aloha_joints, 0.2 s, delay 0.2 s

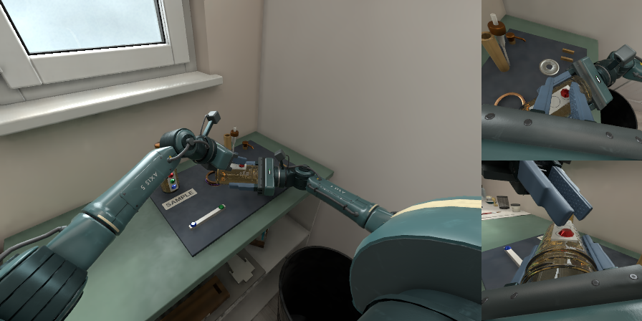R joints 14 49 -18 81 -36 50 -113, 537 -282 89, 58 81 -2, 78 -55 29, 65. L joints 68 -19 -60 45 -107 49 -31, 536 -295 149, 17 -80 -57, -98 -20 0, 26. Torso joints 377. Base. Head -31 36. Camera 105 -45 501, 69 -42 -59, -51 -86 0
[1.183, -0.338, -1.044, 0.794, -1.866, 0.854, -0.534, 0.24, 0.242, 0.852, -0.309, 1.410, -0.628, 0.875, -1.973, 0.60, 0.377, 0.000, 0.000, 0.000, -0.540, 0.626]

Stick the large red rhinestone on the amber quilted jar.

[1.188, -0.346, -1.033, 0.755, -1.847, 0.851, -0.574, 0.24, 0.242, 0.852, -0.308, 1.410, -0.627, 0.875, -1.973, 0.53, 0.378, 0.000, 0.000, 0.000, -0.540, 0.626]
